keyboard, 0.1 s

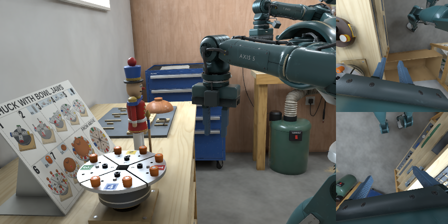R 395 120 1260, 0 100 0, -78 0 -63, 110. L 109 247 699, -2 100 3, 90 3 -43, 33. Base. Camera 403, -1 26 97, 100 6 0

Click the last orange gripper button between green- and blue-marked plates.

L> d4 w2
